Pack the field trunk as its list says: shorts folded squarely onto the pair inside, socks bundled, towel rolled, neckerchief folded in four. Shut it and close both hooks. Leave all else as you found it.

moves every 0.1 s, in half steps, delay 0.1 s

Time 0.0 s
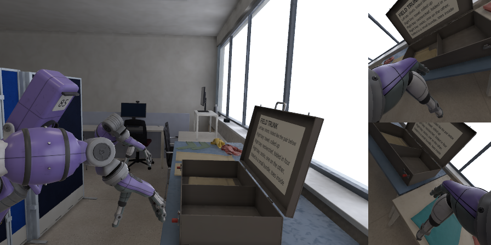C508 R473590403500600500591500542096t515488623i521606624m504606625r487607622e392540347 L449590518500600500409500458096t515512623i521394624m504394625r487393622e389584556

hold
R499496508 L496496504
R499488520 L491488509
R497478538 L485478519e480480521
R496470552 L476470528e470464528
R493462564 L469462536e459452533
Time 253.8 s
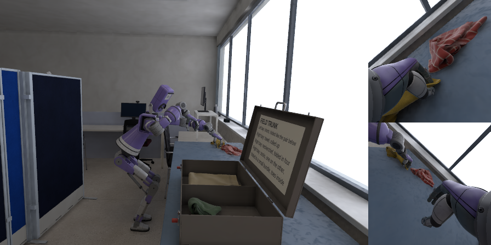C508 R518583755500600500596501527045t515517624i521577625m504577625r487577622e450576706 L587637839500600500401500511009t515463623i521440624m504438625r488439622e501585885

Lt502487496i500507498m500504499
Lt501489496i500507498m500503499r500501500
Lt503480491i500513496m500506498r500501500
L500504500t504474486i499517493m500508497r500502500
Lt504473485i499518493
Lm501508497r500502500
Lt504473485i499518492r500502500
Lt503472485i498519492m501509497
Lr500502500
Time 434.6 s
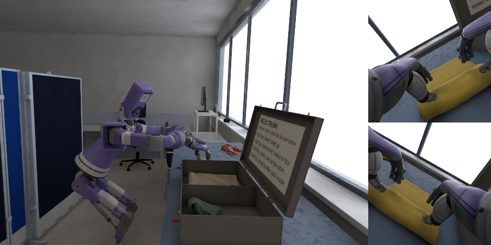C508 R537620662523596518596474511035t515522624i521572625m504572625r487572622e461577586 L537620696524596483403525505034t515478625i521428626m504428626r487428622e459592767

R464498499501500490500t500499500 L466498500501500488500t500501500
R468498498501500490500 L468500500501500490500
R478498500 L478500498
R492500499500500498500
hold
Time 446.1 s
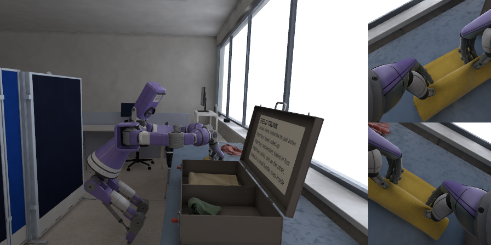C508 R556627661470594516595529511012t515533624i521561625m504561625r487560622e491575601 L557627696472594482404473506013t515467624i521439625m504439625r487439622e488587753

R502498500501500482500t500498500 L502498500499500484500
R502498500501502484500t500498500i500502500m500502500r500503500 L502498500499500484500t500503500i500498500m500497500r500498500
R502498500501500482500i500502500m500502500 L502498500501500482500i500498500r500498500
R504496500501500480500t500498500i500503500m500503500r500503500 L504496498501500480500t500503500i500498500m500498500r500497500
R504496500499500482500e493496485 L504496500499500482500i500498500m500498500
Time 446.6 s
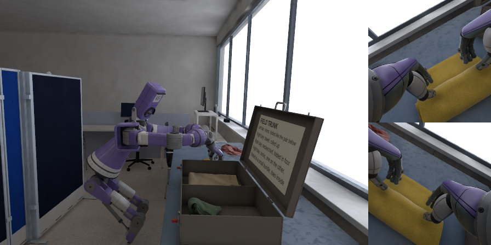C508 R557627661486598517599512511020t515529624i521564625m504564625r488565622e488576595 L558627696488598483401489506019t515470624i521436625m504436625r487436622e486589758

R504496500499500482500t500498500i500502500m500503500r500502500 L504496500499500484500t500502500i500497500m500497500r500497500
R504496500501500484500t500497500i500503500m500503500r500503500 L504496500499500484500t500503500i500497500m500497500r500497500
R504496500501500486500i500502500 L506496500501500484500
R506498498501500486500t500497500i500503500m500503500r500503500 L504498498501500486500t500503500i500497500m500497500r500497500
R504496500501500486500 L504494500501500488500
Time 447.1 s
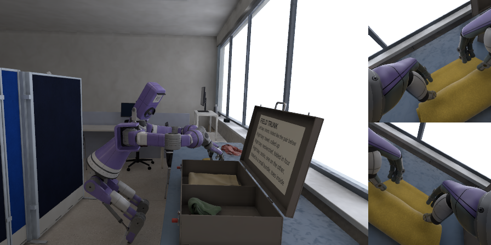C508 R559626661502599517599496511027t515526624i521568625m504568625r487568622e486576591 L560626696504599483400505506027t515474624i521432625m504432625r487431622e484591762

R498486500501500488500t501498500i500502500m500502500r500502500 L498486500501500488500t500502500i500498500m500498500
R492476501501500490500t501498500i500502500m500502500r500502500 L494478500499500490500t500502500i500498500m500498500r500498500
R490472499501500490500m500501500 L490472499499500490500e493488514
R488474499501500490500t500498500m500501500 L488472499501500490500t500502500
R480482499501500488500 L480482501501500488500
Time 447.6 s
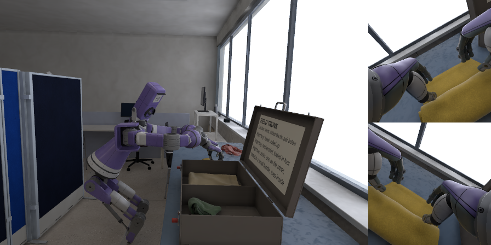C508 R559621661513598518598485511033t515523624i521571625m504571625r487572622e484575588 L559621696514598483401515506032t515477624i521429625m504429625r487428622e482590765

R472494500499500488500i500501500m500501500r500501500 L470496500501500488500i500499500m500499500
R466498500499500488500e485498479 L466500500501500488500
R464498499501500488500t500499500 L464498497501500488500t501501500r500499500
R464498499501500488500 L464498499501500488500
R466500500501500488500t500499500i500501500m500501500r500501500 L466500500499500488500t500501500i500499500m500499500
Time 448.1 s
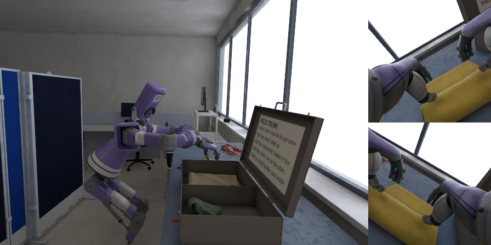C508 R552618661524596518596474511035t515522624i521572625m504572625r487573622e481575583 L553619696525595484404526506035t515478624i521428625m504428625r487428622e478591770

R466498500501500488500t500499500 L466500500499500488500t500501500
R470498500501500490500 L468500498501500490500
R480500499500500494500 L480498499500500494500
hold
hold
